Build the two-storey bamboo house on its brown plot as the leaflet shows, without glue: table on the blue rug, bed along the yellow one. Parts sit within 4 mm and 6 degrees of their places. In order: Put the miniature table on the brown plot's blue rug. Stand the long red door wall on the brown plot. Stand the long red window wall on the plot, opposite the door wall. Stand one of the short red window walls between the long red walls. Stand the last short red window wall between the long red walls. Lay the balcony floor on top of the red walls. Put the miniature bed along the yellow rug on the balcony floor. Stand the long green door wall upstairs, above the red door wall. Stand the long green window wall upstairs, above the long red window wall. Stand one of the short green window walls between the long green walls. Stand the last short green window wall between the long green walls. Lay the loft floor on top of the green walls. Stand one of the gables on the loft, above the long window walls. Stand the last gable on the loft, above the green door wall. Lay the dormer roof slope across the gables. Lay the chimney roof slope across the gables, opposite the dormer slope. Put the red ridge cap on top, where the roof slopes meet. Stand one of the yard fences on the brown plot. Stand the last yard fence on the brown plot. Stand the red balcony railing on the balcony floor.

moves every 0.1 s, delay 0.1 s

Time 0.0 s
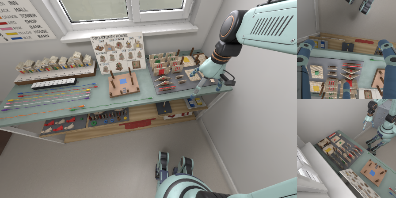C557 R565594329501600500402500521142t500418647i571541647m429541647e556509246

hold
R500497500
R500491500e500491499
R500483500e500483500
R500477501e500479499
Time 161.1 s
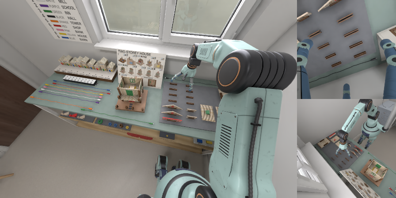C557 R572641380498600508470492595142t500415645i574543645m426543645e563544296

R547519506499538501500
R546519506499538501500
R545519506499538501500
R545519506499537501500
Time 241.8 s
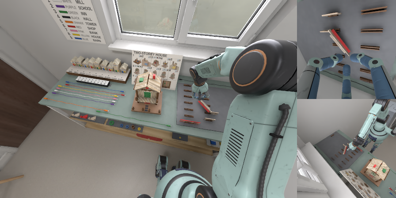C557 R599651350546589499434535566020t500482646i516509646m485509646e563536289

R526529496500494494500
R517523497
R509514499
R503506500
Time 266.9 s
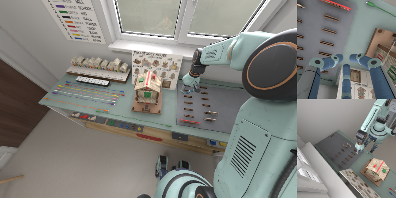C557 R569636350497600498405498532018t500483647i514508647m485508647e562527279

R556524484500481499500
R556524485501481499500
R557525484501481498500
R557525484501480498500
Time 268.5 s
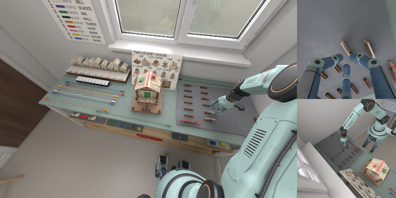C557 R628665333500600499406500466018t500483647i514508647m485508647e591542284

R499521500501499499500
R500525500
R500521501
R500513500
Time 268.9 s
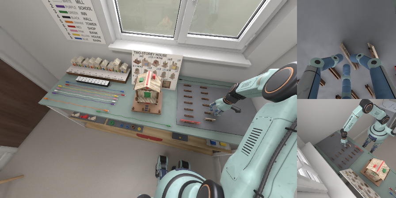C557 R628675333501600500406501465018t500483647i514508647m485508647e592547287

hold
R500500500
Rt500506500i495497500m505497500
hold
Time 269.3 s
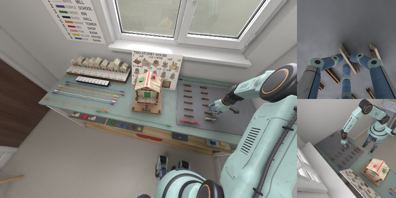C557 R628676334501600500406501465016t500484647i514508647m486508647e593548288

Rt500506500i495497500m505497500
Rt500506499i499499499m505497499
Rt500506499m505497499
Rt500501500m505497500
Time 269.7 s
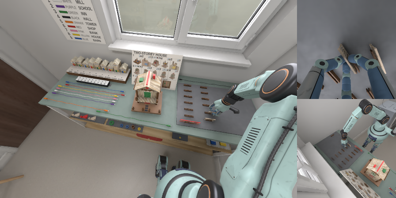C557 R628676334501600500406501465005t500492647i512507647m492504647e593548288

Rt500501500i498499499m503499500
Rt500507496i489494494m509495494
Rt500515491i480489488m517491487
Rt500519487i475486482m523487481
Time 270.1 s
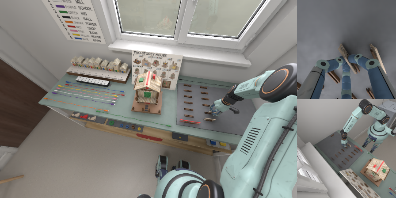C557 R628676334501600500406501465001t500493646i510506646m494503646e593548288

Rt500518489m522488483
Ri477486483m521488483
hold
hold
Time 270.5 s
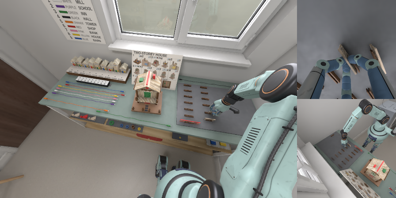C557 R628676333501600500406501465000t500494645i510506646m495503646e593548288

R500490500
R498478500
R486469500
R472466500
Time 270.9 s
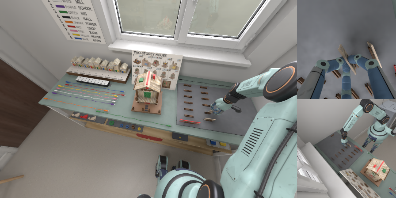C557 R625668334501600501406501465000t500494646i510506646m495503646e589542285

R456472500502500499500
R443482499504499499500
R437490498505499500500
R436495499505499500500
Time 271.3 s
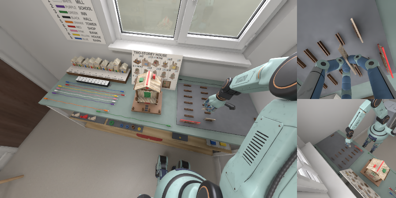C557 R603659333503600506407505465000t500494646i510506646m495503646e576530280

R436499499504499500500
R436500499504500500500
R436500499504500500500
R436500499504499500500
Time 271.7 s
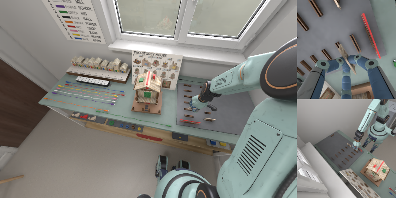C557 R575658333504599513407508464000t500494646i510506646m495503646e563525277

R435501499504499500500
R436501499504499500500
R436500499504500500500
R436500499505500500500
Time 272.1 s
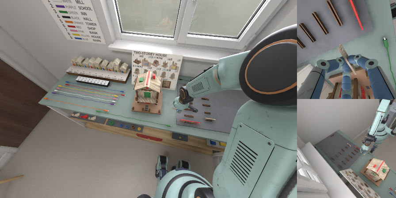C557 R547658333505598519408512464000t500494646i510506646m495503646e551523276

R436501499505500501500
R436501499504500501500
R436501499504499500500
R436501499504499500500
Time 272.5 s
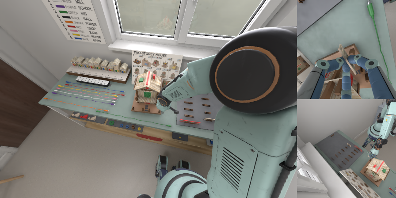C557 R519658334506597526408515464000t500494646i510506646m495503646e537525276

R437502500505500500500
R437502502505500500500
R441504505505499500500
R450505507504499500500
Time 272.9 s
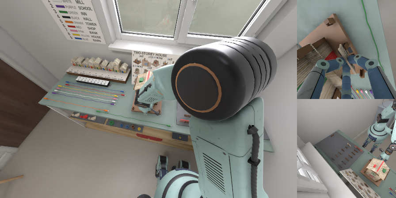C557 R492659335506594532408518465000t500494646i510506646m495503646e523530277

R466507512
R479508514
R491506510
hold
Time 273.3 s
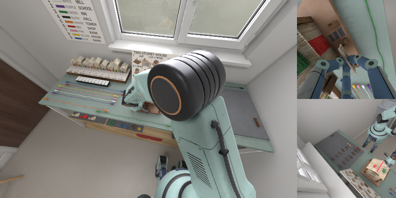C557 R481662339506594534408519465000t500494646i510506646m495503646e516536280

hold
hold
R498503500t500513492i482489488m516491488
R496507500t500510494i485491491m513493491
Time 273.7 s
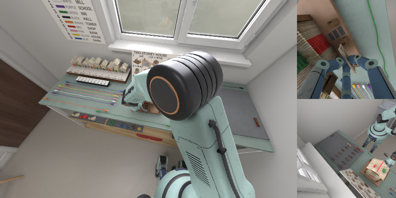C557 R481663340506594534408519464000t500494646i510506646m495503646e516536281

R497509500t500508496i488493493m510494493
R499508500t500507497i490494495m508496495
R500505500t500506497i491495495m507496495
Rt500505497i492495496m506497496
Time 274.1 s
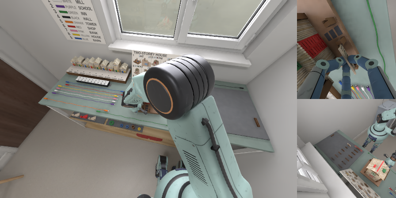C557 R480666340506594534408519464001t500493646i510506647m494503646e514538282

Rt500504498i493495496m506497497
Ri494495496m505497497
Rt500503499i494495497
R501500503500499501500m505498498
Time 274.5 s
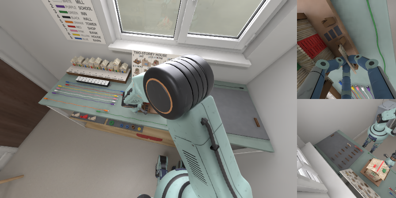C557 R480666340506594534408519464002t500493646i510507647m493503646e514538282

R502501506500499502500i494496497
R501506506m504498498
R501510503
R501508501i495496497
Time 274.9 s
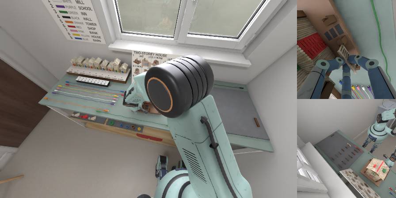C557 R480668341504594534408517464003t500493646i511507647m493504646e515540283

hold
R500501500
hold
hold
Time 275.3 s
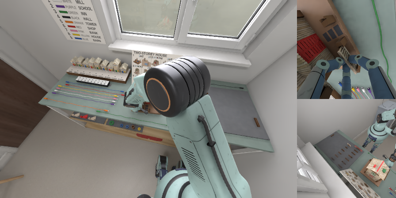C557 R480669341504594534408517464003t500493647i511508647m493504646e514540284

R501500500501500503500
R502500500501500505500
R502502500501500505500
R502504499500500503500
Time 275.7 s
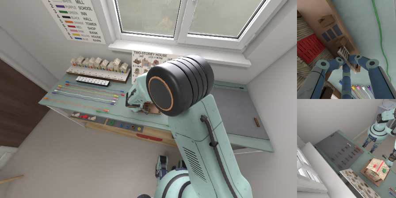C557 R481669341499594535408512464003t500493647i511508647m493504646e516539284

R501507500500500502500
R500508500
R500506500
hold
